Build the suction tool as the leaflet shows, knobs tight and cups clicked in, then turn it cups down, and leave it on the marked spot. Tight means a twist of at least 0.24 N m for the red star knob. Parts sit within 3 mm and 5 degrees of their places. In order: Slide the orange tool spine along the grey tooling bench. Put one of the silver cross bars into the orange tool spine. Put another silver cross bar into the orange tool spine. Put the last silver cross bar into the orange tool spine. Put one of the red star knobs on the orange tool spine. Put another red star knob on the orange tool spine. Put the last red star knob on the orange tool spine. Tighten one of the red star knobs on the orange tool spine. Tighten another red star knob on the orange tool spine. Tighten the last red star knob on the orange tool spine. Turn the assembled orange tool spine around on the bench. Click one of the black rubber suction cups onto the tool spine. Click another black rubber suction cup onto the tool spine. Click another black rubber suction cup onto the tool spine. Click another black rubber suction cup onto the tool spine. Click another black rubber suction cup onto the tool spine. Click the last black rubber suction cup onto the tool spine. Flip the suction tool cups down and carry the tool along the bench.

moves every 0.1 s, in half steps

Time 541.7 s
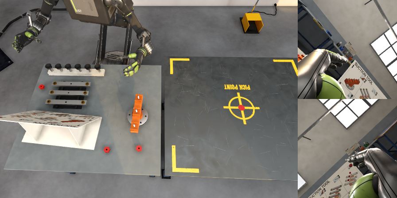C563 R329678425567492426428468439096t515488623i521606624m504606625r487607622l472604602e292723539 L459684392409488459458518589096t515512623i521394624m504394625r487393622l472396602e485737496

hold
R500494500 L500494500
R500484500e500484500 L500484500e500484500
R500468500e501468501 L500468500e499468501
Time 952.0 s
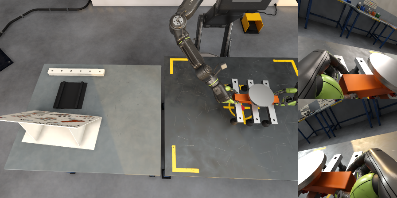C563 R611708352588547497496500400021t519522624i514570626m506545562r490543556l478542551e535666444 L659708349412547502504503600022t514480624i514431625m506455563r489458556l478459551e733675442

L503488503506500500500
hold
Rt504537485i506466486
hold
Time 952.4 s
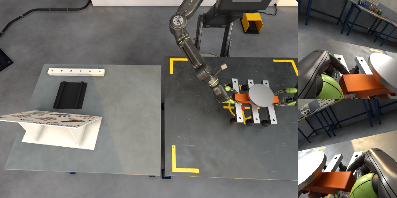C563 R611708352588547497496501400021t519522624i514570626m506545562r490543556l478542551e535666444 L659708349412547504504500600021t513479624i514431626m506455563r489458556l478459551e733674441

hold
R496496507497500500500 L501494507497500500500
R494504511494500500500 L499500510494500500500
R492512514492500500500 L497506514494500500500
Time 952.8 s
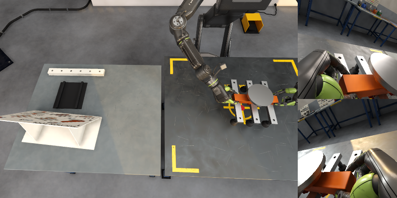C563 R611709352588547496496499400021t518522624i516570626m506545562r490543556l478542551e535667445 L659709350412547503504502600021t513479624i514431625m506455563r489458556l478459551e733675442

R490514516492500500500 L497508514493500499500
R490518516492498500500 L497512514492500500500
R492518514493498499500 L497514511493500501500
R494520511494500500500t504537486i505465486 L499516510
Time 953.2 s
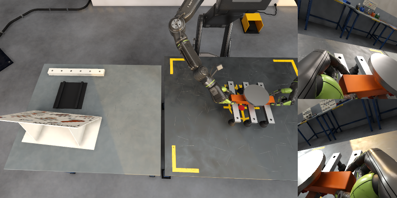C563 R610715354588547493496494400021t518522624i516570626m506545562r490543556l478542551e536675449 L657714352412547500504507600021t513479624i514431625m506455563r489458556l478459551e732680445

R494518509 L500516508497500500500
R496514507499498499500 L503512506
R497508506 L503508506
R497504506 L503502503
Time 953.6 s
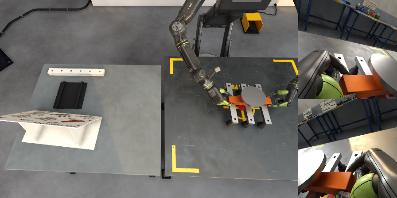C563 R609720355588547493496493400021t517522624i514570626m506545562r490543556l478542551e538680450 L657719352412547499504508600021t513479624i514431626m506455563r489458556l478459551e729684446

R497502506t504537486 L503500503
R497500506 L504500504
R497502506 L503502506
R497506506t502537486 L503506506
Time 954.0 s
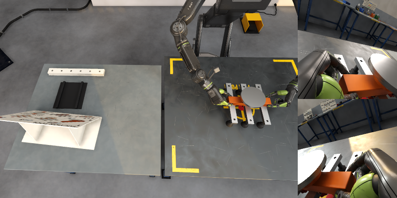C563 R609721355588546493496492400021t518522624i514570626m506545562r490543556l478542551e539681450 L657720352411546499504508600021t514479624i514431626m506455563r489458556l478459551e728685446

R497508506 L503508506
hold
hold
R499492501500500500500t500537486i507464485 L501492501500500500500
